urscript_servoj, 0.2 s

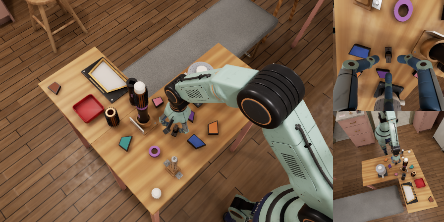R joints 15 36 101 3 37 10, 480 -130 80, 0 0 -100, 90 -45 0, 48, tips 0 -32 146, 27 16 146, -28 17 146. Torso joints 290. Base. Camera 299 296 1084, 21 -40 -89, -87 -50 2
servoj([0.2560, 0.6292, 1.7582, 0.0511, 0.6395, 0.1666])
rq_move(168)
set_thumb([0.000, -0.032, 0.146])
set_index([0.027, 0.016, 0.146])
set_middle([-0.028, 0.017, 0.146])
set_torso([0.290])
set_base([0.000, 0.000, 0.0000])

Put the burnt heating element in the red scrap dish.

servoj([0.2551, 0.6540, 1.7593, 0.0529, 0.6136, 0.1478])
rq_move(185)
set_thumb([0.000, -0.028, 0.146])
set_index([0.024, 0.014, 0.146])
set_middle([-0.025, 0.015, 0.146])
set_base([0.000, 0.000, -0.0004])
